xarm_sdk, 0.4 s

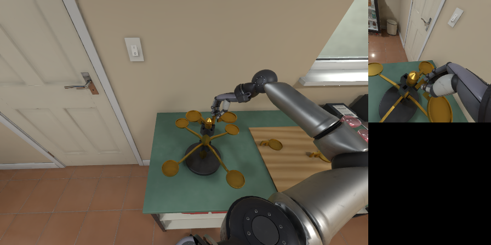R 375 -404 300, -5 36 -93, 100 5 -4, 2, tips 14 32 104, 19 47 105, 4 46 105, -11 43 101. Base. Head -37 46. Camera 114 -51 696, 56 -41 -72, -60 -80 0
arm.set_servo_cartesian([375.2, -404.0, 299.9, -177.8, -21.1, 92.2])
arm.set_gripper_position(20)
arm.move_thumb(13.8, 32.0, 104.1)
arm.move_index(19.0, 47.4, 105.1)
arm.move_middle(4.4, 45.7, 105.4)
arm.move_ring(-10.8, 43.4, 101.5)
base.move(0.0, 0.0, 0.0)
head.move(-36.7, 46.0)

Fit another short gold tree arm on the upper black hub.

arm.set_servo_cartesian([376.8, -402.4, 297.2, -177.7, -21.8, 92.6])
arm.set_gripper_position(0)
arm.move_thumb(12.6, 58.9, 90.2)
arm.move_index(16.3, 31.0, 97.2)
arm.move_middle(4.3, 37.0, 101.0)
arm.move_ring(-9.5, 39.0, 99.5)
base.move(-0.1, 0.0, 0.0)
